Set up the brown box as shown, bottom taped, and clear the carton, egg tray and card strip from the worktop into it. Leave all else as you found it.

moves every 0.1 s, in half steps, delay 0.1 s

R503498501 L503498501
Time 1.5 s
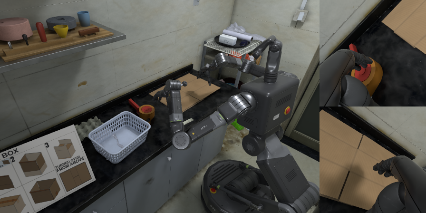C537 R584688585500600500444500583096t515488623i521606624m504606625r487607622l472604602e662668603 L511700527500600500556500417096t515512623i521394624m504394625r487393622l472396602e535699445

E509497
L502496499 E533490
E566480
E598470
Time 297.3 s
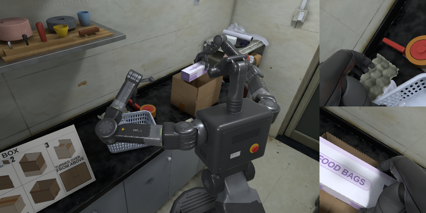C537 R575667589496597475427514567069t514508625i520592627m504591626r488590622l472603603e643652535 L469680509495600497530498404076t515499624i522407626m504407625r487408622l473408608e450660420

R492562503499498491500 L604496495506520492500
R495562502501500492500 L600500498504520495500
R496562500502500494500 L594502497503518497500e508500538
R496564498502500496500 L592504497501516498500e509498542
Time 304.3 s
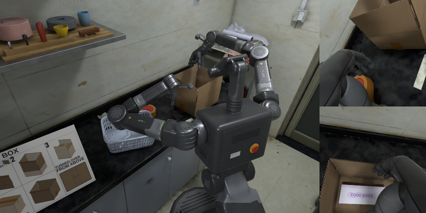C537 R562657580479589460460530587094t515492624i521601626m504601626r487602622l472601604e640616525 L523682509500600504495504400076t515499624i522407626m504407625r487408622l473408608e457663446

R478486491486532514500
R479486489486532514500
R479488489487534512500
R479488489487534512500
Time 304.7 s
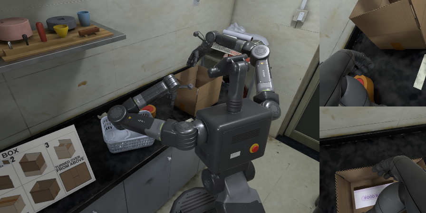C537 R556654579461582458479537591094t515492624i521601626m504601626r487602622l472601604e640615524 L523682509500600504495504400076t515499624i522407626m504407625r487408622l473408608e457663446

R479488487487532512500
R479486487487530512500
R477486488486532514500e502502501
R477488486485532511500
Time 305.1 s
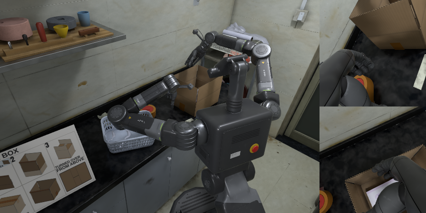C537 R551651576444573461497545589094t515492624i521601626m504601626r487602622l472601604e640612523 L523682509500600504495504400076t515499624i522407626m504407625r487408622l473408608e457663446

R479488487485532511500
R477486486487532512500
R477488486486532514500
R476488486486532514500
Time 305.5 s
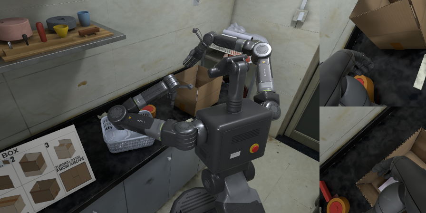C537 R545649574429564469514555582094t515492624i521601626m504601626r487602622l472601604e640611522 L523682509500600504495504400076t515499624i522407626m504407625r487408622l473408608e457663446

R477488486487532512500
R477486486487532512500e491492496
R476486486487532512500e489492495
R477488486487532512500
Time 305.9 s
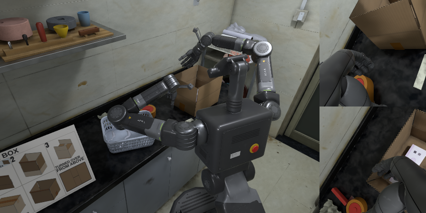C537 R539646572418554482527565571094t515492624i521601626m504601626r487602622l472601604e639608520 L523682509500600504495504400076t515499624i522407626m504407625r487408622l473408608e457662446

R477488486487530512500
R487492490491520507500
hold
hold
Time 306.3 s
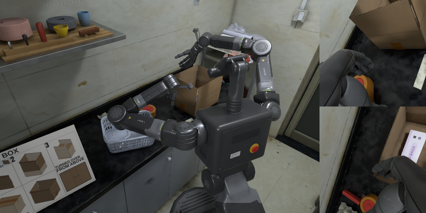C537 R535644571412547493535573560094t515492624i521601626m504601626r487602622l472601604e636605518 L523682509500600504495504400076t515499624i522407626m504407625r487408622l473408608e457662446

hold
B498503505
B493511519
B486521536
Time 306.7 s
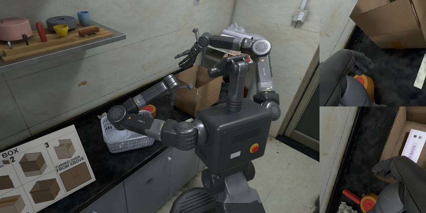C537 R531645569412547490533573560094t515492624i521601626m504601626r487602622l472601604e633605517 L521682506499600503497503400076t515499624i522407626m504407625r487408622l473408608e455662441

B481528549
B479530553
B481526547
B487518533
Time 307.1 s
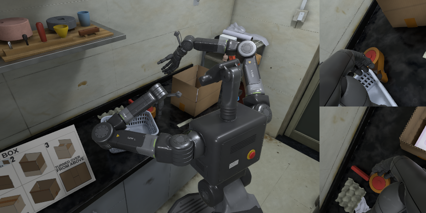C537 R500644543415548478524572565094t515492624i521601626m504601626r487602622l472601604e610605510 L499682480500600504512504401076t515499624i522407626m504407625r487408622l473408608e446662408

R511502512 B495509516
B502510513
B506521527
B507533543
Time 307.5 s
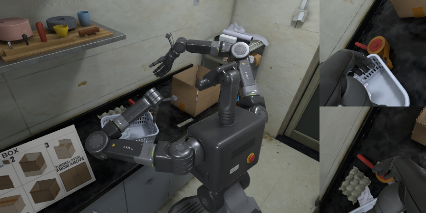C537 R490645537416547472519573566094t515492624i521601626m504601626r487602622l472601604e598606508 L493682474498600503518503402076t515499624i522407626m504407625r487408622l473408608e441663396

B507539551
B507537547
B505526532
B502510513
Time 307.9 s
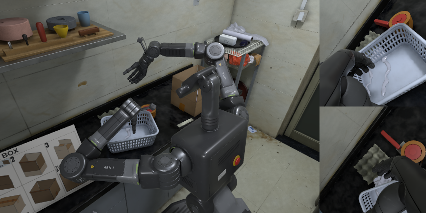C537 R456645515421548462511572569094t515492624i521601626m504601626r487602622l472601604e574605504 L467683454499600504531504405076t515499624i522407626m504407625r487408622l473408608e431663374

hold
hold
hold
hold
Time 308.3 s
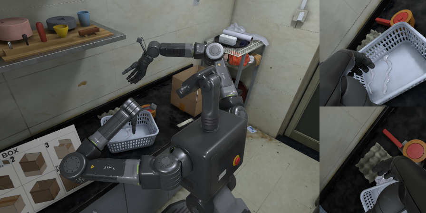C537 R457644516421547461510573568094t515492624i521601626m504601626r487602622l472601604e570605503 L469682454498600503531503405076t515499624i522407626m504407625r487408622l473408608e430662371

hold
hold
hold
hold
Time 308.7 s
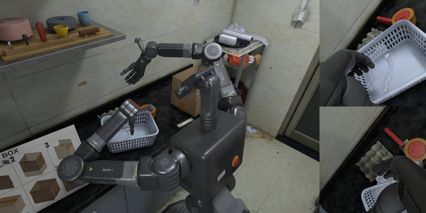C537 R456645515421548461510572568094t515492624i521601626m504601626r487602622l472601604e569605503 L468682453499600503532504405076t515499624i522407626m504407625r487408622l473408608e429662371

Rt507504501i500504499 L503498500
Rt536526500i501511496m500510499r500504499l500501500
Rt557555486i503528485m500521496r499515495l497505497
R501498499t549578466i505534477m500543483r497529488l494510493
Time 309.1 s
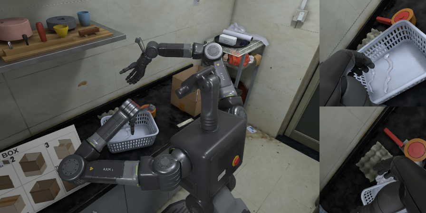C537 R456644515421548461510572568082t552516624i522614621m504612625r487607621l472601604e570605503 L468682453499600503532504405076t515499624i522407626m504407625r487408622l473408608e429663371

Rt510583453r496534481l490517487
Rt483560463m500526482r496527481l491518484
Ri501507493m500511490
Rt489510495i501505495m500506494l497506493
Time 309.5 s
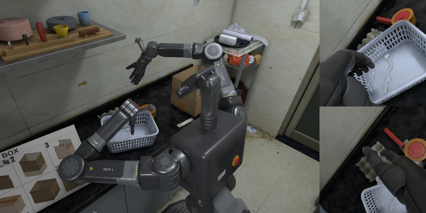C537 R456645515421548461510572568031t561600576i526640601m504651604r483644599l462618591e569605503 L468682453499600503532504405076t515499624i522407626m504407625r487408622l473408608e429663371

Rt494503499r500502497 Lt500498500m500501500l499501500
R486518506499498504500t497501501r500502497l499504495 L501506499t500497500i499500500r500503500
R461550521496496510500t498501499i500500499 L503520500t500491501i499503500m500502500r500505500l500501501
R444574530493494516500r500501498 L503530500t500496500i500502500m500503500r500502500l499500500
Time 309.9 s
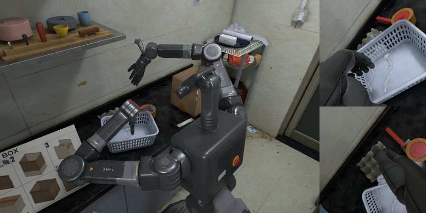C537 R454647516421546460508573568030t556603575i527644597m504653602r483644599l461619590e569607504 L468683453499600504532504405074t515497624i521407626m504408625r487409622l473411609e429663371

R438580532492494517500 L503532500500502500500t500497500i500504500m500505500r500503500l500501500
R441578532493494516500e451578522 L503530500t500497500i500504500m500505500r500505500l500503500
R443576531493496516500e447580515 L504528498i500505500m500505500l500503500
R443574528492496517500e448592511 L504528498t500496500i500504500m500505500r500505500l500504500
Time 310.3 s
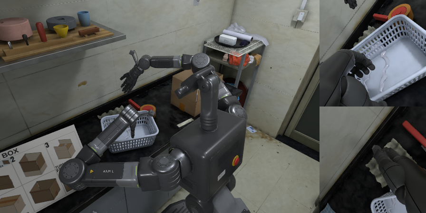C537 R438667524418533453495578563030t555604574i527643596m504653602r483642601l461620589e556626510 L468691454499600503531504405062t515490625i521413626m504414625r487415622l473414609e430668369

R443574531495496517500e442598503 L503530500t500496500i500504500m500505500r500504500l500504500
R451576528495496514500e443598496 L503534500500502500500i500505500m500505500r500504500l500504500
R459570522496496513500e450588486 L503536500t500497500
R473570513497498509500 L503540500i500501500m500501500
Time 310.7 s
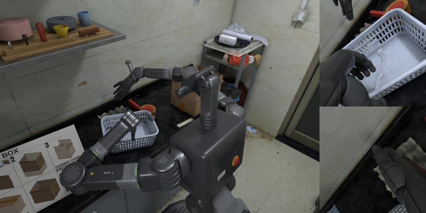C537 R427683529417522449485579559030t555604574i527643596m504653602r483642601l461620588e545646510 L468699454499600503530504405052t515487625i521419626m504420625r487420622l473419609e430672367

R489564506 L504542498500500500500t500492500i500504500m500502500
R497558503 L504538498t500499500i500502500m500501500
R501550501 L503532500t500494499i500504499m500503499
R503540500 L500522500t500503500i500500499m500499500
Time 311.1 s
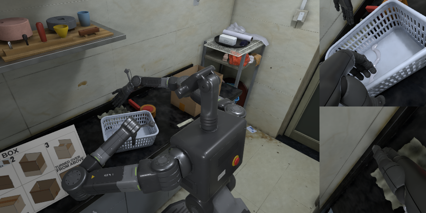C537 R425696530417521448483579559030t555604574i527643596m504653602r483642601l461621588e541657508 L468708454499600503530503405045t515482624i521422625m504422625r487420622l473419609e432676365

R503532500499500501500 L501512499i500499500m500499500
R503520497
R503508497 L503500500
Rr498503497
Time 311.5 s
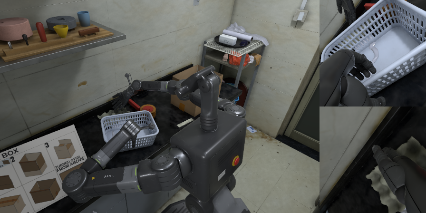C537 R425701530417520448483579558030t555604574i527643596m504653602r484642601l461621588e541660507 L468710454499600503530504405049t515485625i521421625m504421625r487420622l473419609e432677365

Rr498503496 Lt500496500i500503500m500503500r500503500l500503500
Lt500495500i500505500m500505500r500505500l500504500
Lt500495500i500505500r500505500l500504500
Rr497503496 Lt500495500i500505500m500505500r500505500l500504500
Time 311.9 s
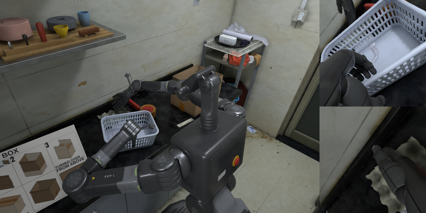C537 R425701530417520448483579559030t555604574i527643596m504653602r484643600l461621588e540660507 L468710454499600503530504405040t515481625i521425625m504425625r487425622l473423609e432677365

Rr497503495 Lt500496500i500505500m500504500r500505500l500504500
Rr496504494 Lt500496500i500505500m500504500r500505500l500504500
Rr496503495 Lt500495500i500505500m500504500r500505500l500504500
Rr496502497 Lt500495500i500505500m500504500r500505500l500505500
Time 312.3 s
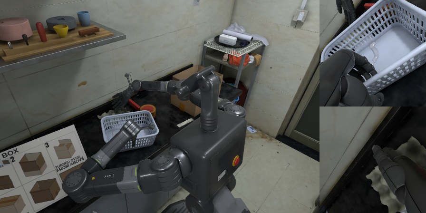C537 R425701530417520448483579559030t555604574i527643596m504653602r483643598l461621588e540660507 L468710454499600503530503405031t515476625i521431625m504430625r487430622l473427609e432677365

Rr496503496 Lt500495500i500505500m500504500r500505500l500504500
Lt500495500i500505500m500504500r500505500l500505500
Lt500495500i500505500m500504500r500505500l500505500
Lt500495500i500505500m500504500r500505500l500505500
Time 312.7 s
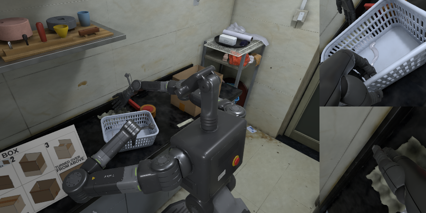C537 R425701530417520448483579559030t555604574i527643596m504653602r483643598l461621588e540660507 L468710454499600503530504405019t515470625i521437625m504435625r487436622l473433609e432677365

Rr496504497 Lt500495500i500505500m500504500r500505500l500505500
Lt500495500i500505500m500504500r500505500l499505500
Rr496503497 Lt500495500i500506500m500505500r500505500l499505500
Rr496504495 Lt499495500i500506500m500505500r500505500l500505500
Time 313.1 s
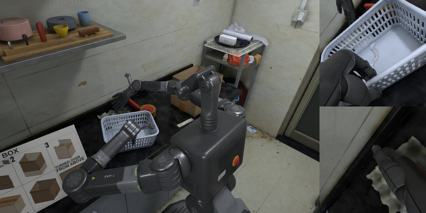C537 R425700530417520448483579559030t555604574i527643596m504653602r483644599l461621588e540660507 L468710454499600503530504405006t516463625i521443626m504440625r487443622l472440609e432677365

Lt499495500i500503500m500505500r500505500l500506500
Lt500495499i500500499m500505500r500504500l500506500
Rr495504494 Lt500499499m500505500r500501500
Rr495504494 Lt500496499i500503499m500499500r500502499l500503500
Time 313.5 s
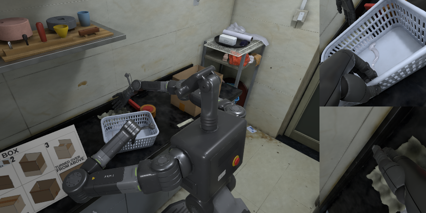C537 R425700530417520448483579559030t555604574i527643596m504653602r483644598l461621588e540660507 L468710454499600503530504405001t515461625i521445625m504446626r487447622l472447609e432677365

Rl500499500 Lt501488496i500507498m500501499r500503499l500503500
Lt502479493i499511497m500503498
Lt502476490i499512495m500505497r501504498
Rl499504495 Li499512495r501505498
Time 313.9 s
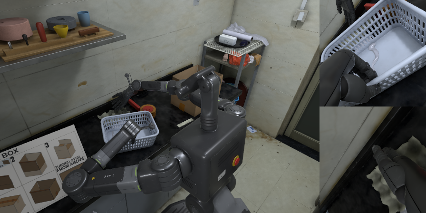C537 R425700530417520448483579559030t555604574i527643596m504653602r483644598l461619590e540660507 L468710454499600503530504405000t515460625i521447626m504446625r487447622l472449610e432677365

Ll501501499
Rr495504495 L503498500500494500500i499512495r501504498
L506498497500486500500
L507498496500480500500
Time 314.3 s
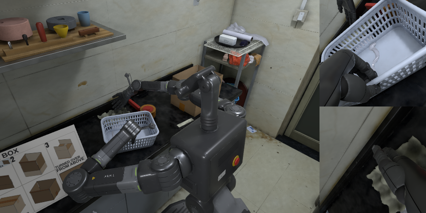C537 R425700530417520448483579559030t555604574i527643596m504653602r483644598l461621588e540660507 L469710454499600503533504406000t515460625i521447625m504446624r487447622l472449609e432677365

L507498496500480500500
Rr495505494 L507498496500480500500
L507498496500478500500
L508498497499478501500
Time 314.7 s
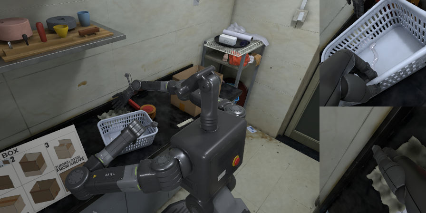C537 R425700530417520448483579559030t555604574i527643596m504653602r483645598l461621588e540660507 L470709453499600504546504411000t515460625i521447625m504446624r487447622l472449609e432679369

Rr495505493 L508498497499480501500
L507498498500480500500e501498525
L504498498500480500500
L503496500499480501500
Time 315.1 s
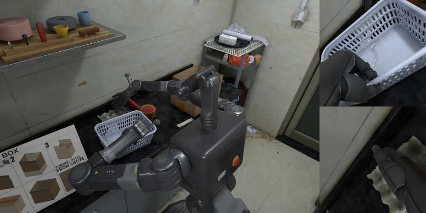C537 R424700530417520448482579559030t555604574i527643596m504653602r483645598l461621588e540660507 L471710452498600503560504420000t515460625i521447625m504446624r487447622l472449609e433680375

L504498498499480501500
Rr495504494 L504498501500478500500i499513495m501504499l499500500
L504500501500480500500e505498527
Rr495505493 L504498501500480500500e502484527
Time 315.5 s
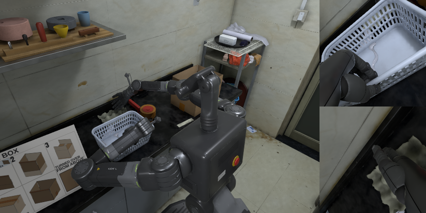C537 R425700530417520448483579559030t555604574i527643596m504653602r482645598l461621588e540660507 L471710452498600503572504430000t515460625i522448625m504446625r487447622l472449609e434680381

Rr495504493 L504498501500480500500e499474527
L503498500500484500500
Rr495504494
Rr495505493 Lm500503498r500503499l501501500
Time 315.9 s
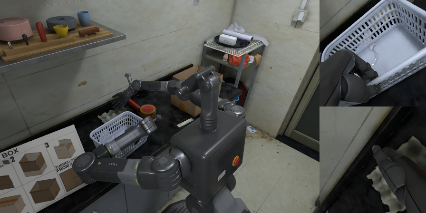C537 R425700530417520448483579559030t555604574i527643596m504653602r482645597l461621588e540660507 L472710452497600503579504438000t515460625i523448626m504447625r488448622l472449609e434677385

hold
Rr495504494
Rr496505494
Rr496505493
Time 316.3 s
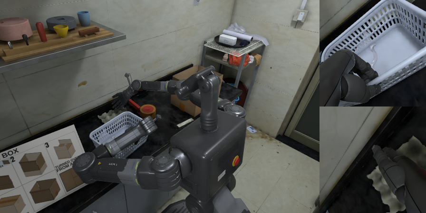C537 R425700530417520448483579559030t555604574i527643596m504653602r482645596l461621588e540660507 L472710452497600503579504438000t515460625i523448626m504447625r487448622l472449609e434677385

Rr496505494l500499500 L501500499
Rr496503496
hold
Rr496503496l499504495 L503498500t502477490i497513494r501504498
Rr496503496
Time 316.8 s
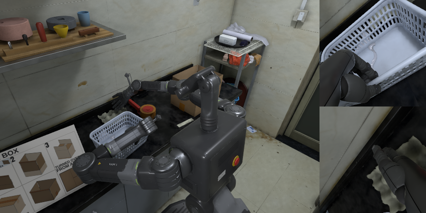C537 R425700530417520448483579559030t555604574i527643596m504653602r482645597l461619590e540660507 L472710452497600503579504438000t515460625i522447626m504447625r487448622l472449609e434677385

Rr496503496
hold
Rr496503496
hold
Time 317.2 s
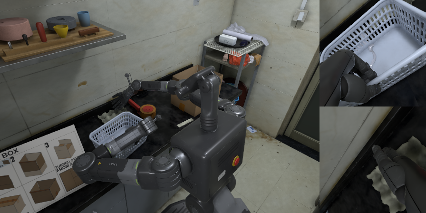C537 R425700530417520448483579559030t555604574i527643596m504653602r482645597l461621588e541660507 L472710452497600503579504438000t515460625i521447626m504447625r487448621l473450609e434677385

hold
hold
hold
hold
hold
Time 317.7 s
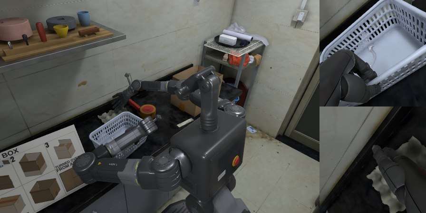C537 R425700530417520448483579559030t555604574i527643596m504653602r482645597l461621588e541660507 L472710452497600503579504438000t515460625i521447626m504447625r487448621l473450609e434677385

hold
Li499514494r501502499l500501500
hold
hold
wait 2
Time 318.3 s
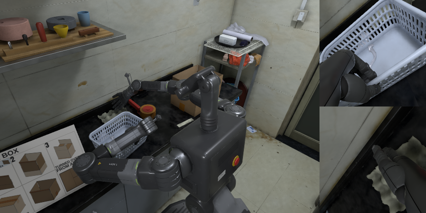C537 R425700530417520448483579559030t555604574i527643596m504653602r482645597l461621588e541660507 L472710452497600503579504438000t515460625i520447625m504447625r488448621l472450609e434677385

hold
Rr497503496
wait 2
Lt501486495i500509496m500501499r500501500
Lt500498499i500502499m500501500r500501500
Lt500501500i500499500m500499500r500499500l500499500
Lt500501500i500499500m500498500r500498500l500498500
Lt500501500i500498500m500497500r500497500l500497500
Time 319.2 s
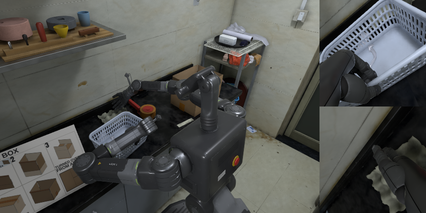C537 R425700530417520448483579559030t555604574i527643596m504653602r482645597l461621588e541660507 L472710452497600503579504438002t515462625i520445626m504445625r488447622l472449609e434677385

Lt500502500i500497500m500497500r500497500l500497500
Rl500499500 Lt500508499i500492499m500493500r500492500l500491500
Lt500506500i500494500
Lt500504500m500497501
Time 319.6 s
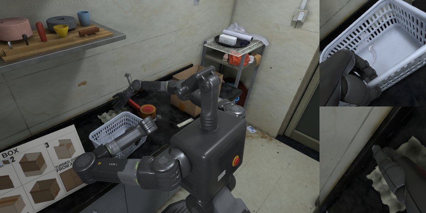C537 R425700530417520448483579559030t555604574i527643596m504653602r482645597l461620589e541660507 L472710452497600503579504438011t515466625i520440625m504440624r488441622l472443609e434677385

Rl499504495 Ll500494500
Lt500504500i500496500m500496501r500496500l500492500
Lt500507500i501493500m500492500r500492500l500491500
Ll500492500
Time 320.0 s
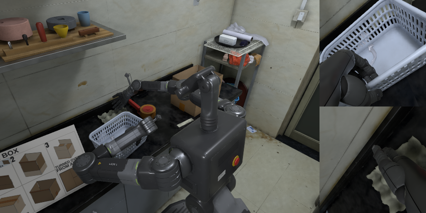C537 R425700530417520448483579559030t555604574i527643596m504653602r482645597l461620589e541660507 L472710452497600503579504438022t515472625i521435625m504434626r488434622l472433609e434677385

Rr496503496
hold
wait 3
Lt500503500i500497500m500497500r500497500l500497500
Lt500508500i500492500m500493500r500492500l500492500
